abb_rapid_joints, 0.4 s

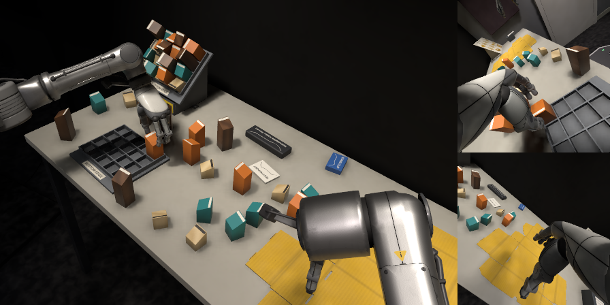R joints 41 96 -21 115 -96 72 -144, 524 -379 264, 0 0 -100, 100 0 0, 104, tips 9 -10 133, 25 112 135, 6 113 135, -11 113 131. L joints 64 45 -41 68 104 -89 -64, 718 238 98, -2 0 -100, 12 99 -1, 52, tips 13 -17 134, 26 -85 135, 7 -84 135, -11 -44 66. Torso joints 652. Base. Camera 97 -459 830, 63 43 -65, 60 -80 5
T_ROB_R: MoveAbsJ [41.0,95.9,-20.9,114.7,-95.6,72.4,-143.8], vmax, fine, tool0;
T_ROB_R: g_MoveTo 103.7;
T_ROB_R: Set_thumb [8.8,-10.0,133.1];
T_ROB_R: Set_index [24.9,112.3,134.9];
T_ROB_R: Set_middle [6.5,112.7,135.3];
T_ROB_R: Set_ring [-11.4,113.1,131.3];
T_ROB_L: MoveAbsJ [64.1,45.3,-41.5,68.4,104.2,-88.6,-64.4], vmax, fine, tool0;
T_ROB_L: g_MoveTo 51.7;
T_ROB_L: Set_thumb [13.0,-16.6,134.0];
T_ROB_L: Set_index [25.9,-84.7,135.3];
T_ROB_L: Set_middle [6.5,-84.2,135.1];
T_ROB_L: Set_ring [-11.1,-43.7,65.6];
Set_torso [651.5];
Set_base [0.0,0.0,0.0];

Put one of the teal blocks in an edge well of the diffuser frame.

T_ROB_R: Set_middle [6.5,112.7,135.4];
T_ROB_L: MoveAbsJ [66.7,42.5,-41.7,74.7,104.4,-88.7,-57.9], vmax, fine, tool0;
T_ROB_L: g_MoveTo 51.1;
T_ROB_L: Set_thumb [12.8,-16.7,133.9];
T_ROB_L: Set_index [25.9,-84.0,135.3];
T_ROB_L: Set_middle [6.5,-84.7,135.1];
T_ROB_L: Set_ring [-11.0,-43.2,70.4];
